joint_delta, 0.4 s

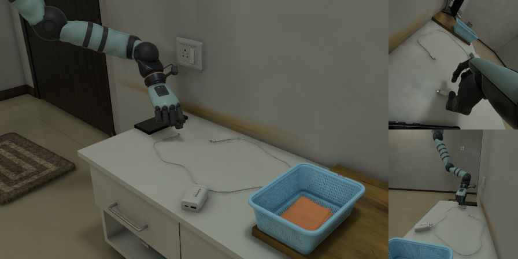R joints 29 23 54 63 -45 19, 337 -405 33, -1 -7 -100, -28 -96 7, 11, tips 16 28 108, 23 65 110, 5 44 75, -11 40 67, -27 38 60. Torso joints 9. Base. Camera -383 -1260 568, 62 65 -44, 72 -70 -2

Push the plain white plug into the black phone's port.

R497504432451530576499t500500500i500500500m500500500r500500501l500500500 B500500500
